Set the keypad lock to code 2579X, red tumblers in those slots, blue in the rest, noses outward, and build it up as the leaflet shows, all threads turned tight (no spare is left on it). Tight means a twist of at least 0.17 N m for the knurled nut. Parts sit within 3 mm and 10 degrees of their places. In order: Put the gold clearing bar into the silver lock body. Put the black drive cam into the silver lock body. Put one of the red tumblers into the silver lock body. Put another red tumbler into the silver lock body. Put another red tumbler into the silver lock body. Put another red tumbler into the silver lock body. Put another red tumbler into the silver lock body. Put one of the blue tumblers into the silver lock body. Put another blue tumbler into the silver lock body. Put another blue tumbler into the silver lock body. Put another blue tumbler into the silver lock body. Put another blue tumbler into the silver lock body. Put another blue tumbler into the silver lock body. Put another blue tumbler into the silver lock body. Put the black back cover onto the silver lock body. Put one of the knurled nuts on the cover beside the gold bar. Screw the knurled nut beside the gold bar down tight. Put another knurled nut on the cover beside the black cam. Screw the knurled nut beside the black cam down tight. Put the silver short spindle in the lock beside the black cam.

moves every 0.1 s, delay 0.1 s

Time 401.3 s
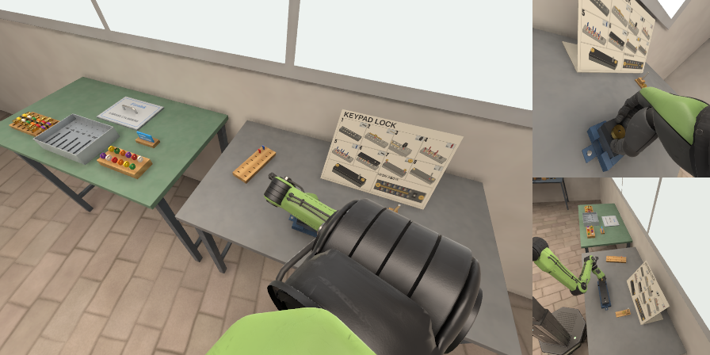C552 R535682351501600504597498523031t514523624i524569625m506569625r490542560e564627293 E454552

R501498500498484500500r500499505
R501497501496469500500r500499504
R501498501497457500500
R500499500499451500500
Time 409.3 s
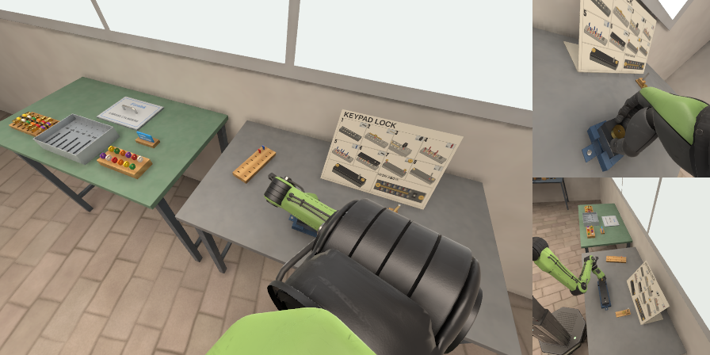C552 R535682351501600504596498527030t515524624i524569625m506569624r490541560e565627293 E454552

R501498501497457500500m500501501r500499504
R500499500498451500500r500500503
R499500500500449500500
R499500500501449500500
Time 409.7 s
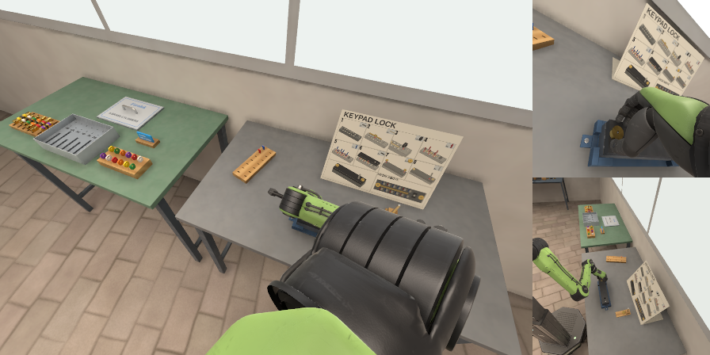C552 R535681352500600500562500579031t515523624i524570625m506570625r490540565e578620291 E454552

R499500500502452500500i500501501
R499500500501455501500
R499500500500457501500
R499501500499458501500t500503501i500495500m500496500
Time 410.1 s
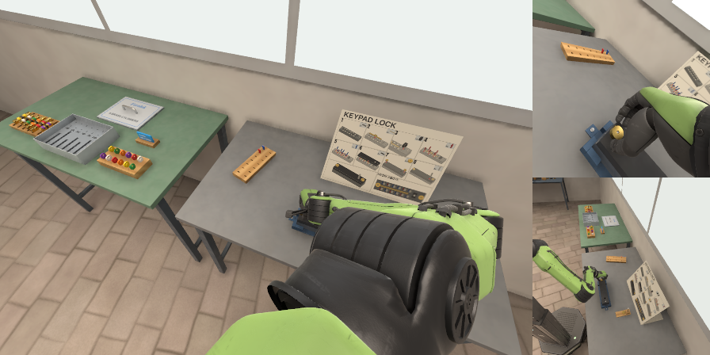C552 R535681352500600502498498600032t515523624i524571626m506570625r490540566e594601295 E454552

R499501500498457500500t500504501i500493500m500495500
R499501500499456499500t500505500i500493500m500495500
R498501499503456498500i500498500m500498500
R498501498507457498500t500506498i500497499m500497499
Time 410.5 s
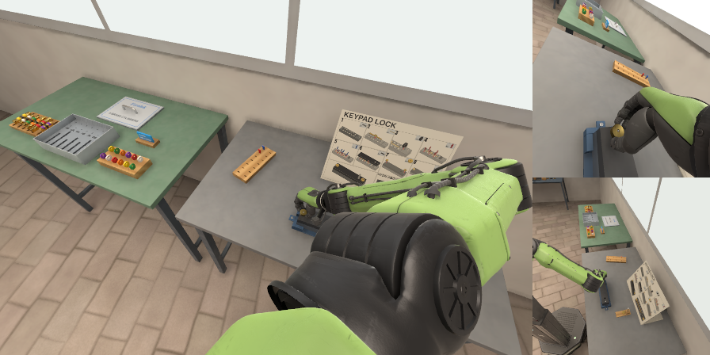C552 R535682351501600501439499579022t515527625i524564626m506565626r490540566e597583306 E454552

R499501497510463497500t501512497i499494498m500495498r500500497
R500501498510473496500t501517495i499491497m500493497
R500501500503493499500r500500497
R499501502495513502500i499491497m500494497r500500497
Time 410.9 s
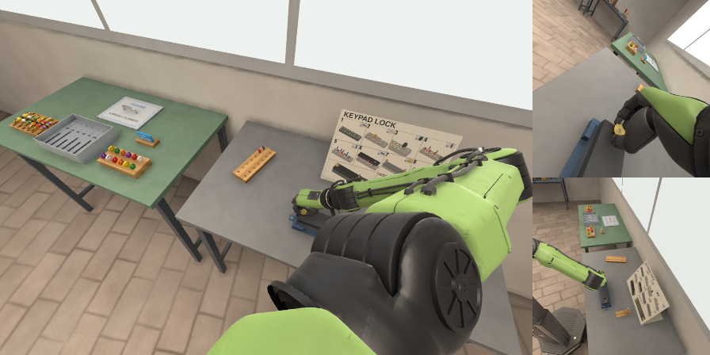C552 R535682351502599515410495542016t517531624i524562625m506562625r490540563e596580310 E454552

R499501503491527504500
R500501503491534505500t501514496i498493498m500494498r500500497
R500500503493538504500t502514496m500496499r500501497
R500500502497539502500t502513496i498494498
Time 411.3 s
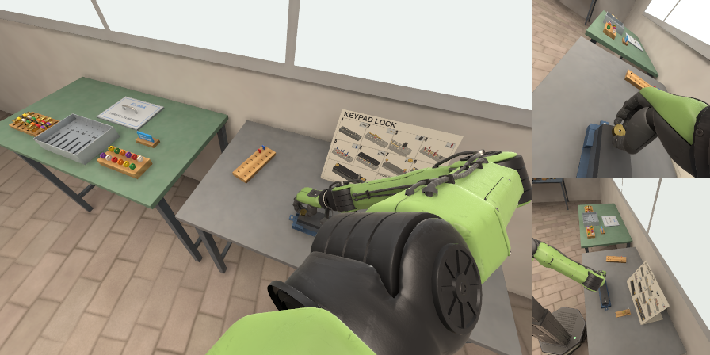C552 R535682351500600502432498573016t515531624i524562625m506562624r490541560e597581309 E454552

R500500502499538501500r500501498
R501500501500537501500t502512496m500497499r500501498
R501500501501536501500t502512497i499495499
R500500501501536500500t501512497r500501499
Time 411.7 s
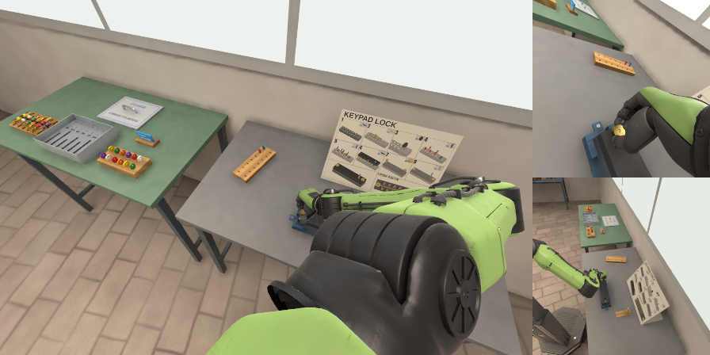C552 R535682351499600501472499596017t516530624i524562625m506561624r490542557e597590301 E454552

R500500501500536499500
R500500501499537499500
R500500501499537500500t500511497m500498499
R501500501499538501500i499495498
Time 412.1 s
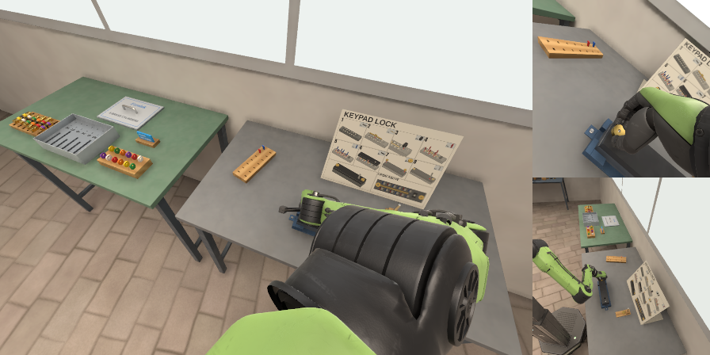C552 R535682351500600501524499597017t516530624i524562625m506561624r490543556e590607292 E454552

R501500501499538500500t501510498m500498500
R501500500499538500500i499496499
R501500500500538500500t502511497
R501500500501537499500t501508498i499497499m500498499
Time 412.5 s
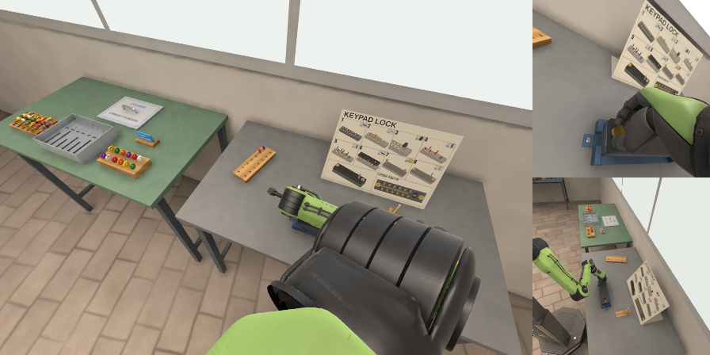C552 R535682351499600500576500565017t515530624i524562625m506562625r490543556e577620290 E454552

R501500500502534499500t500502499i500499499m500499499
R501500500503526499500t500499500i500500499m500501500
R501498500501501500500t500498500i500502500m500502500
R501497500498475500500t501497500i500503500m500503500
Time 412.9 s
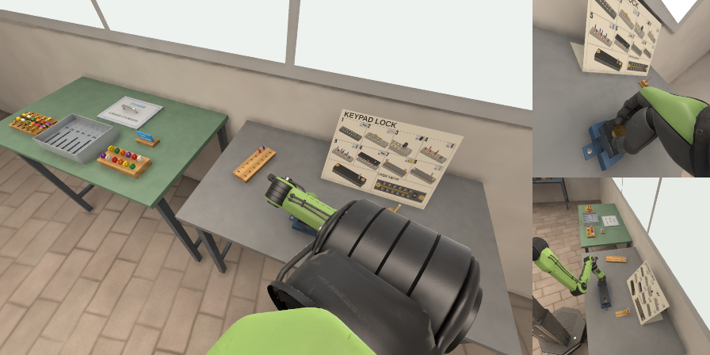C552 R535682351501600503596498529020t514528624i524563625m506563624r490543556e566627293 E454552

R502497501497458500500t501496500i500504500m500504500
R501499500498450500500t500496500i500506500m500505500r500498504
R499500500500448500500t500497500m500504501r500497506
R498500500501449500500m500503501r500498506
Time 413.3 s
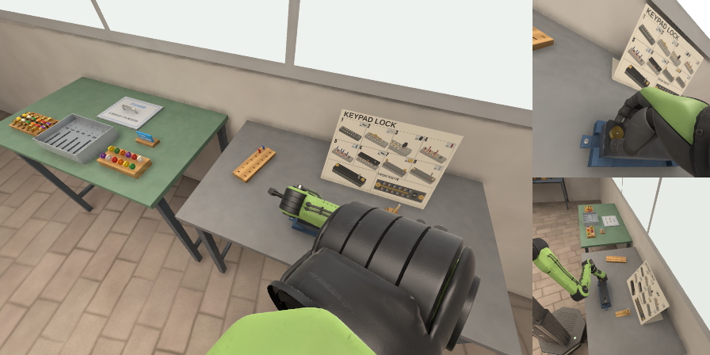C552 R536681352500600500562500579030t515524624i524568625m506568624r490541558e578620291 E454552

R498500499501452500500r500500505
R499500499501455501500t500501500r500500504
R499500500500457501500t500501500
R499501500499457501500t500505500i500497500m500496500
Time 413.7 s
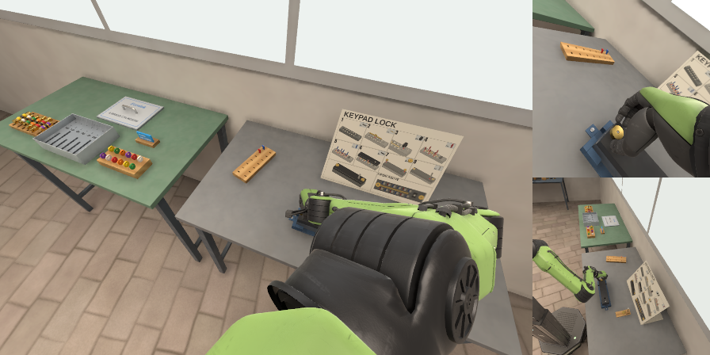C552 R535681352500600502498498600032t515523624i524570625m506570625r490540565e594601295 E454552

R499501500498457500500t500505500m500495500
R499501500499456499500t500505500i500496500m500495500
R498501499503455498500t500504500i500496500m500496500
R499501498507457498500t500499500
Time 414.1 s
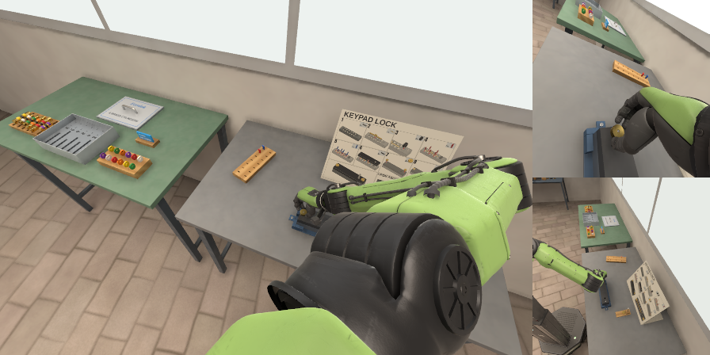C552 R535681351501600501439499579023t515528625i524566625m506565625r490540566e597583307 E454552

R500501498510463497500t500502499i499501500m500500499
R500501498511473496500t500507498i499499500m500498499r500500499
R500501500504493499500t500513497i499496499m500495498r500500497
R500501502495513503500t500516495i499494498m500493497
